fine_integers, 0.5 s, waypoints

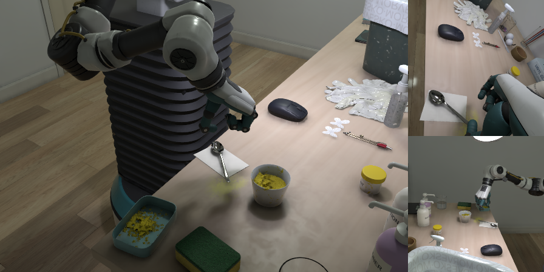R 454 -390 100, -11 -6 -99, 61 78 -12, 25, tips 17 19 107, 16 75 108, 6 44 74, -10 40 66, -21 39 60. Camera 794 -957 546, -47 68 -57, 82 57 0
45429,-38975,9956,-9925,-28851,1435,2470,1656,1944,10676,1633,7475,10797,629,4354,7433,-975,4034,6632,-2140,3901,5955

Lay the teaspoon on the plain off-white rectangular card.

45472,-39023,11552,-9925,-28820,1415,2547,1652,1948,10678,1636,7469,10803,630,4343,7374,-981,4002,6575,-2121,3903,5967
